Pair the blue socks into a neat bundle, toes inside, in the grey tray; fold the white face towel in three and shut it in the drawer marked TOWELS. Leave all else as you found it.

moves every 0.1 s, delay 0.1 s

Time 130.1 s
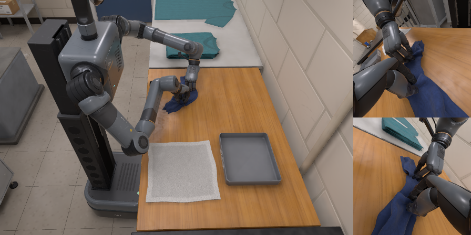C547 R502744511500600500560500580005t516533625i524555626m506554626r487551621e457709407 L514745534500600500517500599004t516467625i524447626m506447625r487451621e443686594

Rt502521494i499489496m500494497 L501503501t503473491i499513494m500506496
Rt504535486i499483492m500490495 Lt505460482i498520490m500510494
Rt506544478i498477488m500486493 Lt506458478i498523488m500512493
hold
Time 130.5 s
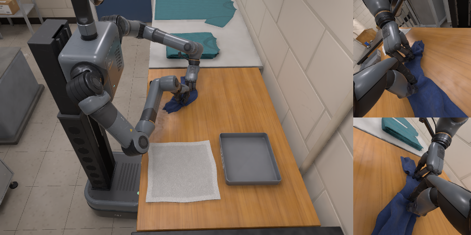C547 R502744511500600500560500580002t516533625i524550625m506553626r487548621e457709407 L515745534500600500517500599000t516465624i524448625m506448625r487453621e443686594

Ri498477488m500485492
Rt507543478
R501503499 L500502501
R501495499 L500494501t507459479
R501485499 L500483501i498525488
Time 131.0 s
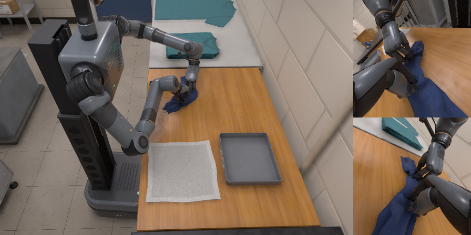C547 R502744511500600500560500580001t516535624i524552625m506553626r487548621e457709407 L514745534500600500517500599000t516464624i524448625m506448625r487453621e443686594

R501470500 L501470500
R499459501 L500460499m500513493
R499453501 L499453499t507460479
R499452500 L499451499
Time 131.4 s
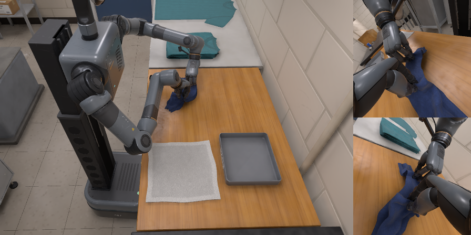C547 R503732511500600500561500579001t515535624i524552625m506553626r487548621e460707408 L515733534500600500517500599000t516463624i524448625m506447625r487453621e443682596

R500453500 L500453500
R500455500 L500455500500500500500
R500461501 L500462499
R500470500 L500471500
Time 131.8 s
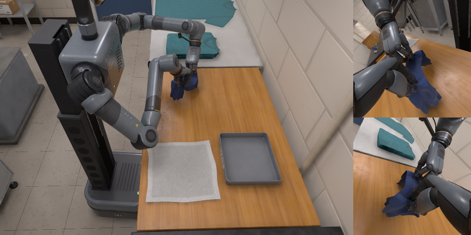C547 R502710511500600500561500579001t515535624i524552625m506553626r487547621e468701412 L515711534501600501517499599000t515463624i524448625m506447625r487453621e445674599

R500482500 L500482500
hold
hold
hold
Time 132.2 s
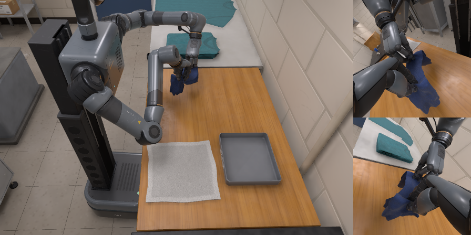C547 R502704511500600500561500579001t515535624i524552625m506553626r487547621e470699414 L514705534501600500517499599000t515463624i524448625m506447625r487453621e446673599

hold
R500500500
hold
hold
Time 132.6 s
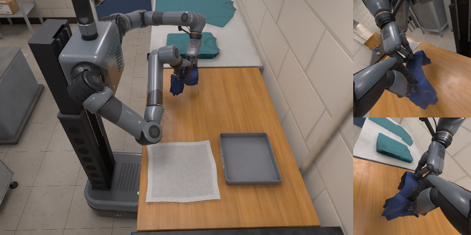C547 R502704511500600500561500579001t515535624i524552625m506553626r487547621e470699414 L515705534500600500517500599000t515463624i524448625m506447625r487453621e446673599

hold
hold
hold
hold
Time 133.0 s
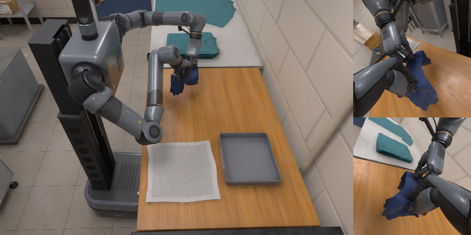C547 R502704511500600500561500579001t515535624i524552625m506553626r487547621e470699414 L515705534500600500517500599000t515463624i524448625m506447625r487453621e446673599

hold
hold
hold
hold
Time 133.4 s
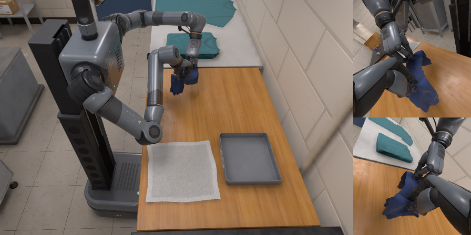C547 R502704511500600500561500579001t515535624i524552625m506553626r487547621e470699414 L515705534500600500517500599000t515463624i524448625m506447625r487453621e446673599

hold
B503500499
B513500494
B528500486
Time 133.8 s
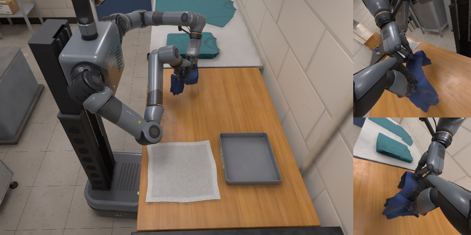C547 R502704511500600500561500579001t515535624i524552625m506553626r487547621e470699414 L515705534500600500517500599000t515463624i524448625m506447625r487453621e447673599

B543499478
R507503498 L507503498 B551499474
B551499475
B543499480
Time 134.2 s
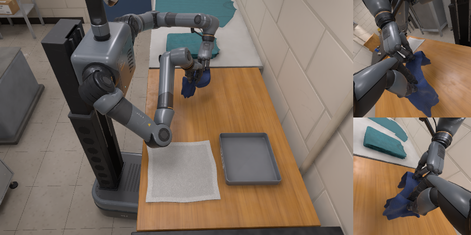C547 R520704504500600500565500576001t515535624i524552625m506553626r487547621e482699409 L534705527501600500522500598000t515463624i524448625m506447625r487453621e469673595

B531499485
B514500494
hold
hold
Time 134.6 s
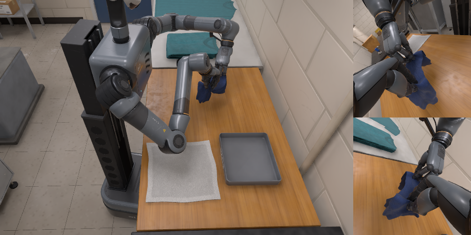C547 R536705496499600500569500573001t515535624i524552625m506553626r487547621e493699403 L551705518500600501527500596000t515463624i524448625m506447625r487453621e489673591

B501500499
hold
R504501498 L504501498
hold
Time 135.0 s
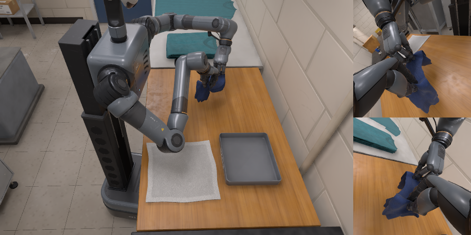C547 R535704497500600500568500573001t515535624i524552625m506553626r487547621e493699404 L549705519501600500527500596000t515463624i524448625m506447625r487453621e488673591

R498499500 L498499500
R497499501 L497499501
hold
hold
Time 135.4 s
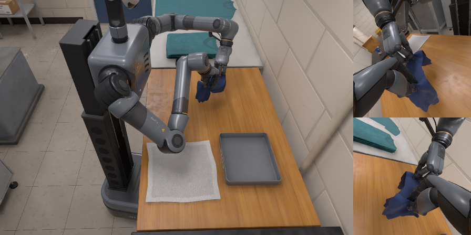C547 R535704496500600500569500573001t515535624i524552625m506553626r487547621e493699403 L550705519500600500527500596000t515463624i524448625m506447625r487453621e489673591

hold
hold
hold
hold
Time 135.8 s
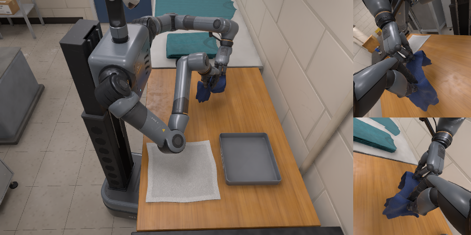C547 R535704496500600500569500573001t515535624i524552625m506553626r487547621e493699403 L550705518500600500527500596000t515463624i524448625m506447625r487453621e489673591

hold
R504500487500498500500 L502501488500498500500
R508499474500496500500 L504501475500497500500
R510499464500495500500 L506501464500496500500
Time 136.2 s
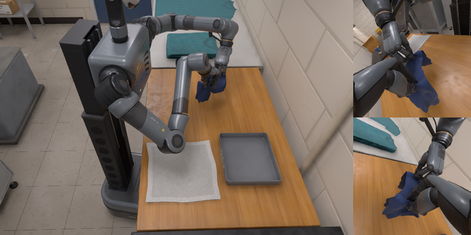C547 R536704495500600500568500573001t515535624i524552625m506553626r487547621e492699402 L550705517500600500526500597000t515463624i524448625m506447625r487453621e489673590

R511499459500495500500 L507502459500494500500
R512499457500495501500 L508502457500494500500
R512499458500494501500 L507502458499494499500
R512499459500494500500 L507502459499494499500
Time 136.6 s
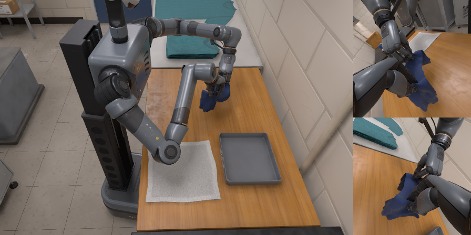C547 R541704478500600500562500578001t515535624i524552625m506553626r487547621e487699390 L553706500500600501519499598000t515463624i524448625m506447625r487453621e499677583

R512499458500494500500 L507502458499494500500
R512499457500494500500 L507502458500494500500
R513499457500494500500 L507502458500494499500
R513499457499494500500 L507502458499494499500
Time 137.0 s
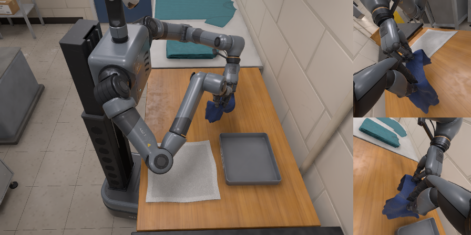C547 R546703460500600500555500584001t515535624i524552625m506553626r487547621e481697379 L556707482500600501510499600000t515463624i524448625m506447625r487453621e508681573

R512499458499495500500 L507502458499494500500
R512499458500495500500 L507502458499494500500
R512499457500494500500 L507502458499494499500
R512499457499494501500e495494491 L507503458499494499500
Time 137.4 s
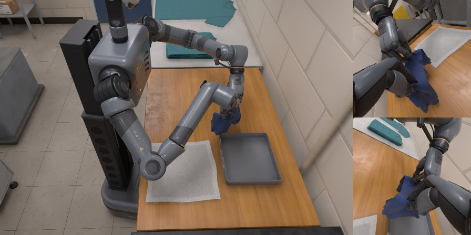C547 R551703442500600500548500588001t515535624i524552625m506553626r487547621e476693372 L559708464499600501501499600000t515463624i524448625m506447625r487453621e516683560

R512499458499494501500e497494492 L507502459500494500500
R513499458500494500500 L507502459500494500500
R513499457500494500500 L508502458499494499500
R512499457500495500500 L507502458499494499500
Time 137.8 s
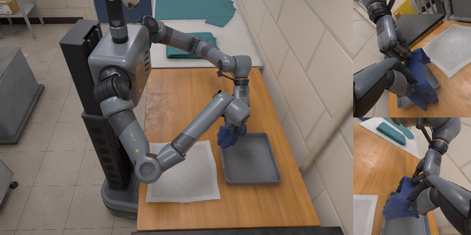C547 R557703423500600500540500592001t515535624i524552625m506553626r487547621e475690368 L562709446500600501492499600000t515463624i524448625m506447625r487453621e522683546

R512499457499495500500 L507502458499494500500
R512498458499494500500 L507502458499494500500
R513498458500494500500 L507503459500494499500
R513499458500494500500 L507503459500494499500
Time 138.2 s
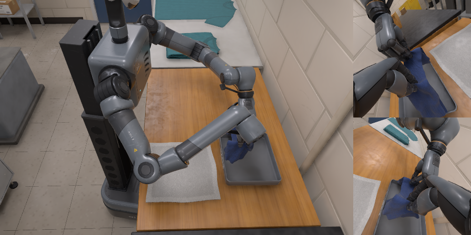C547 R562702405500600500532500595001t515535624i524552625m506553626r487547621e476685365 L565710428500600500484500599000t515462624i524448625m506447625r487453621e526682530

R512499457499494500500 L507502458499494500500
R512499457499494500500 L507502458499494500500
R512501462500495500500 L507505462499495499500
R510510480500496499500 L506515479499495499500
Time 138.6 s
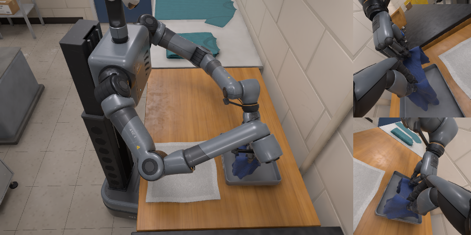C547 R568702384500600500522500597000t515536624i524552625m506553626r487547621e483677365 L569711407500600500474499597000t515462624i524448625m506447625r487453621e526677509

R507520500499496499500 L505525500499496500500
R504525519 L503531520
R501525530 L502531531
R500526535 L500531535
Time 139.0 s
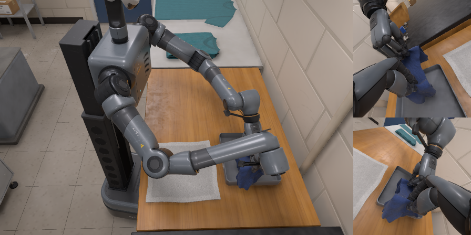C547 R571709383501600500518500598000t515536624i524552625m506553626r487547621e484679367 L570720407500600500470500596000t515462624i524448625m506447625r487453621e524681510

R499526534500500500500 L499530533500500499500
R498526530 L499530530
R499524528 L499529528
R499519524 L499524524
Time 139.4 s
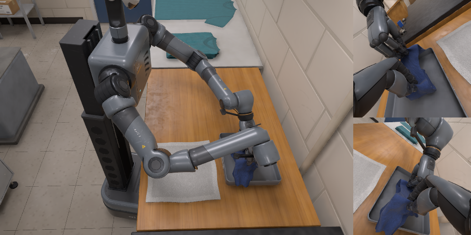C547 R571721398500600499518500598000t515536624i524552625m506553626r487547621e483686371 L570733421501600499470501595000t515462624i524448625m506447625r487453621e521689523

R500514519 L500517518
R499507510 L500509510
R499503504
hold
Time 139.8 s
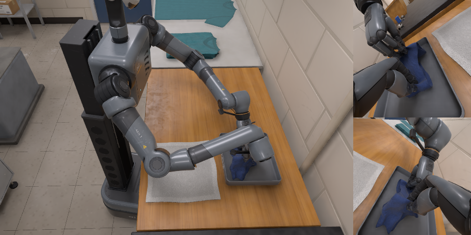C547 R571727406500600499518500598000t515536624i524552625m506553626r487547621e482690373 L570741429501600499470501595000t515462624i524448625m506447625r487453621e519693530

R500500499
hold
hold
R500499500
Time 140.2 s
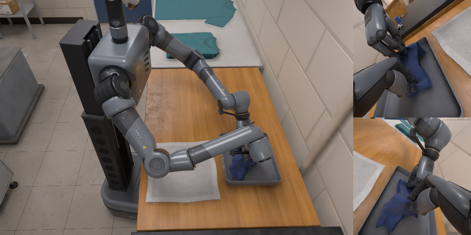C547 R571727406501600500518500598000t515536624i524552625m506553626r487547621e482690373 L570741429501600500470501595000t515462624i524448625m506447625r487453621e519693530

L500500500
R500499500
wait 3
Lt507465482i498521490m500511494r500498500
R500499500 L500499500t504482492i500504498m500502497r499492500
R500498500 L500498500t502503499i501492500m500491499r499485500
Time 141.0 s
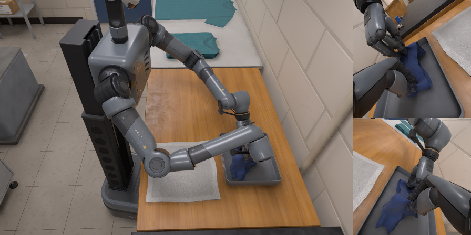C547 R571727406501600500518500598000t515536624i524552625m506553626r487547621e482690373 L570741429501600500470501595000t515462624i524448625m506447625r487452621e519693530

R500497500501500500500 L500496501t502511500i501487499m500488499r498482501e503495502
R500497501503500500500 L500491505t501514501i501486499m500488500r499489500
R500498501506500499500 L501483511i501491499m500493500
R500498503510500498500 L501476517t500503500i500497500m500498500
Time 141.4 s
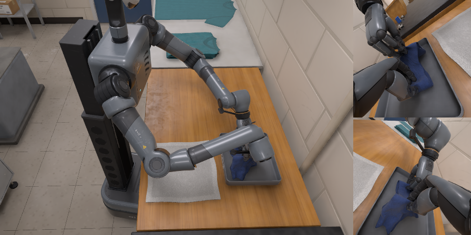C547 R571726406501600501518498598000t515536624i524552625m506553626r487547621e482689373 L570739430501600500470501595018t517470623i525436625m506435624r486435622e520691531

R501495506512500498500 L500471522i500501500m500501500
R503492515512500498500 L500471528
R504489523512500498500 L499473532501500501500
R505487528512499498500 L499474534
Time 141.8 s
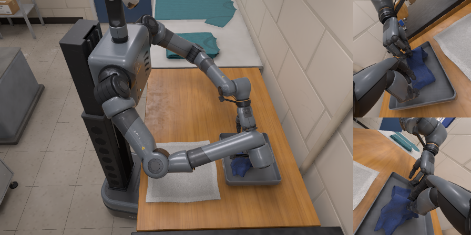C547 R571724409503598517518482597000t515536624i524552625m506553626r487547621e481692374 L570728439501600499470501595023t517473623i525433625m506434624r486434621e520689540

R505486529511500498500 L499475534
R505486529511500498500 L499476535
R504487529511500498500 L499475535
R504489526511500497500 L499475534
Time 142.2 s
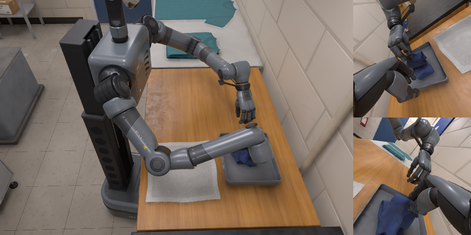C547 R574718422506594534517466592000t515536624i524552625m506553626r487547621e483694379 L570717453500600500470500595023t517473623i525434625m506434624r486434621e519685552

R503493520510500498500 L499476533
R501506500507500499500 L499482526
R498519479503500499500 L499489518
R497526468500500500500 L500493512
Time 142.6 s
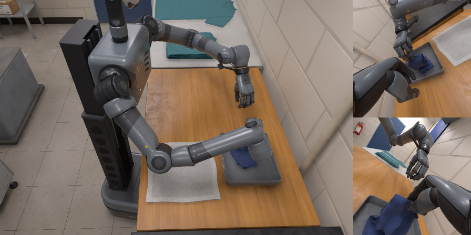C547 R575716430508588546516453587000t515536624i524552625m506554626r487547621e483697382 L570707467500600500470500595023t517473623i525434625m506434624r486434621e516681562

R497526465498500500500 L500495509
R496525467493500501500 L500498507
R495524469489500502500 L500499507
R494522470488500502500 L500500506
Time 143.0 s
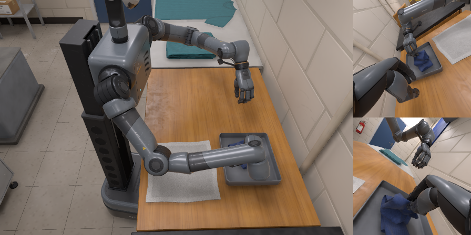C547 R573728414508591541517458589000t515536624i524552625m506554626r487547621e481696379 L570705472500600500470500595023t517473623i525434625m506434624r486434621e514680566

R495521471489500502500 L500500504
R496518476490500502500 L500500503
R497513483492500502500
R498507491
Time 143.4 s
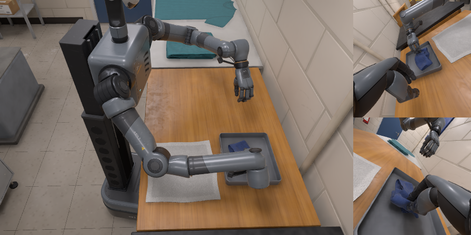C547 R571737402505596527518473595000t515536624i524552625m506553626r487547621e481694376 L570705473500600500470500595023t517473623i525434625m506434624r486434621e514680567

hold
hold
hold
hold
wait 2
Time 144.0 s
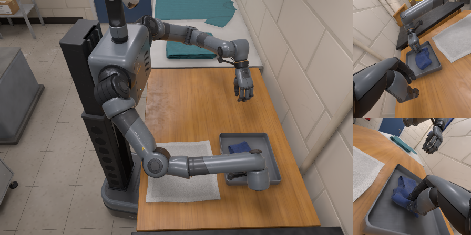C547 R571738401504597525518475595000t515536624i524552625m506553626r487547621e481694376 L570705474500600500470500595023t517473623i525434625m506434624r486434621e514680567

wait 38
R500499500t506536482i498479490m500488493r500502500
Rt504518492i500496497m500498496r499508500 L500499501
R500498500t502498498i501510499m500510499r498519502 L499497501
R500495499t502491499i501513499m500512499r499514500 L499497500500499500500
R499488497t501489500i501513499m500511499 L498500500500496500500
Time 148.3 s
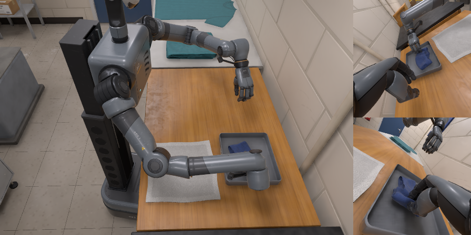C547 R571737401504597525518475595006t516536623i524558625m506559625r486560622e481694376 L570705474500600500470500595023t517473623i525434625m506434624r486434621e514679567

R498480495i501508500m500506500r500504499 L497504501500493500500
R495471493500502500500t500497500i500502500m500501500 L494507502500489500500
R491464493499506501500e485496484 L492509503500485500500
R483464494498514502500t500501500i500498500e471500479 L490510503500480499500
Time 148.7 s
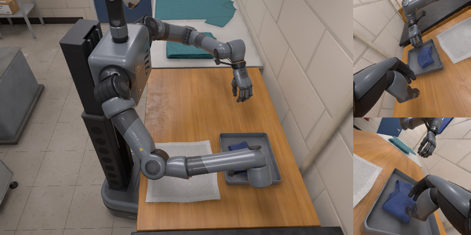C547 R570728398505597524520475595024t517527623i525567624m506567624r486566621e479692374 L568707474500600500458500591023t517473623i525434625m506434624r486434621e512681569

R477467497497521503500 L488510503500478499500
R474479503497525504500 L487510503500477500500
R476492507497527504500 L488510504500478500500
R478503510497527504500 L490510504500479500500
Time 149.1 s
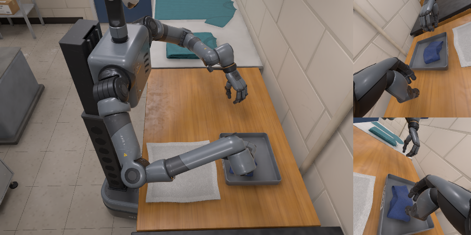C547 R560716398507598518550481585022t517527623i525566624m506566624r486566621e464694365 L563711476500600500431500572023t517473623i525434625m506434624r486434621e507685571

R479507511497527504500 L491510503500479500500
R479508511497527504500 L491509503500479500500
R479508511497528504500e471512507 L490509503500480500500
R479509512497528504500e475514510 L490509503500480500500
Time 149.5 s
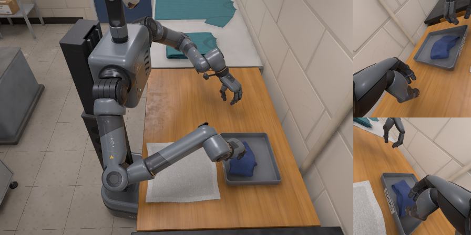C547 R551719401507599510581489558022t517528623i525566624m506566624r486566621e447698364 L559715477500600500412500548023t517473623i525434625m506434624r486434621e503691570

R480509511496527505500e480513512 L490509503500480500500
R481508510496526504500 L491509503500481500500
R483507509497525503500 L492508502500482500500
R485506508497521503500 L492507502500485500500
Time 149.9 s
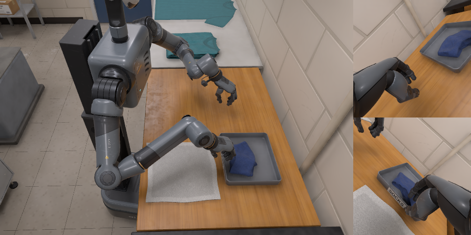C547 R543722406503600503597496523022t517528623i525566624m506566624r486566621e438703369 L555719478500600500402500520023t517473623i525434625m506434624r486434621e500696566

R489504506498516503500 L494505502500489500500
R494503503 L497504501500494500500
R499502501499503500500
hold
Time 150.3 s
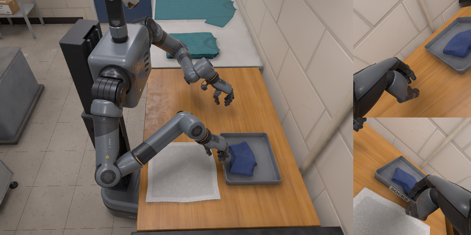C547 R538724408500600501600500503022t517528623i525566624m506566624r486566621e436707373 L553721479500600499400500506023t517473623i525434625m506434624r486434621e499700563

hold
R500499499 B499500501
B493500503
B482500508
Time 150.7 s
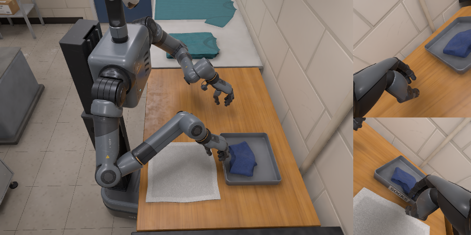C547 R539724408501600500600499503022t517528623i525566624m506566624r486566621e436707374 L553721479500600500400500506023t517473623i525434625m506434624r486434621e499700563

B468500515
B457499521
R495497502 B448499525
R498499502500499500500 B441498527
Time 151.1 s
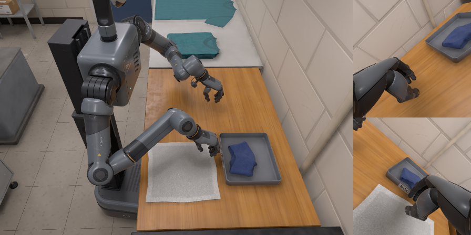C547 R527724415501600500600499508022t517528623i525566624m506566624r486566621e428707376 L538721487500600500400500502023t517473623i525434625m506434624r486434621e484700567

B437498528
R500500499500500500500 B436498528
L499499500 B439498526
B444499524
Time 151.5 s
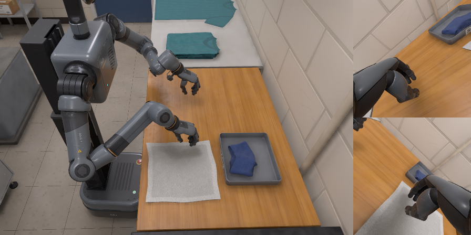C547 R505724427501600500599500517022t517528623i525566624m506566624r486566621e410707379 L510721499500600500400500493023t517473623i525434625m506434624r486434621e449700575

B452499521
B462499516
R502501499 B475499512
B487500504
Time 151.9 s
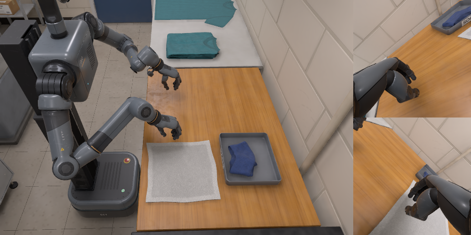C547 R488724434501600500597499523022t517528623i525566624m506566624r486566621e396707381 L488720507501600500401501487023t517473623i525434625m506434624r486434621e422700579

B492500494
B485500479
R500501499 L500500498 B472501461
R495498498 B460502445
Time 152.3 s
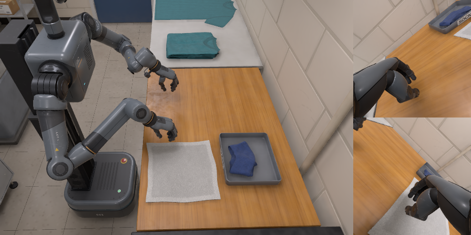C547 R483725431500600500598500520022t517528623i525566624m506566624r486566621e389707380 L486721503500600499400499490023t517473623i525434625m506434624r486434621e417700578

L493496497 B452503436
B449503433
R500500501500501500500 B451503436
B458502445
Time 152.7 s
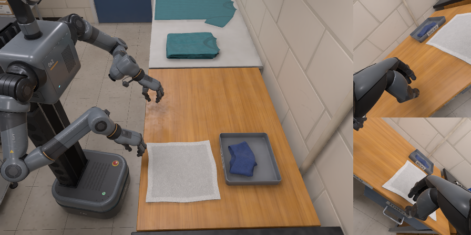C547 R449724411501600500600499501022t517528623i525566624m506566624r486566621e351707379 L465720481500600500400501509023t517473623i525434625m506434624r486434621e415700568

B467502458
L502501501 B480501475
L502501501
R504501501 L504502501
